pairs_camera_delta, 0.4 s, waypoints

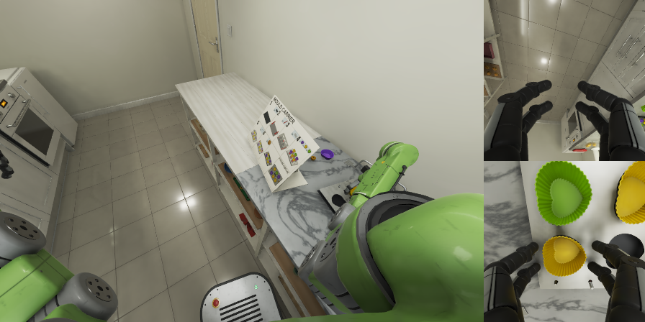R 526 145 729, 1 66 75, -95 24 -19, 79, tips 18 -46 147, 18 49 146, -18 46 146, -18 -48 146. L -692 39 438, -28 46 84, -71 49 -51, 38, tips 18 27 146, 18 -27 147, -18 -26 146, -18 26 146. Base. Head -17 49. Camera 682, 0 -66 -75

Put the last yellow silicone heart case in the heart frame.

R: position x=+0 y=+1 z=+1 rotation rx=-0.2 ry=+0.0 rz=-0.1 grip=-3 thumb thumb_x=+0 thumb_y=+0 thumb_z=+0 index index_x=+0 index_y=-3 index_z=+0 middle middle_x=+0 middle_y=+5 middle_z=+0 ring ring_x=+0 ring_y=+1 ring_z=+0 | L: position x=+1 y=-1 z=+0 rotation rx=+0.0 ry=+0.1 rz=+0.0 grip=-1 thumb thumb_x=+0 thumb_y=+0 thumb_z=+0 index index_x=+0 index_y=+0 index_z=-1 middle middle_x=+0 middle_y=+0 middle_z=+0 ring ring_x=+0 ring_y=+0 ring_z=+0 | base forward=+0 left=+0 turn_left=+0.0
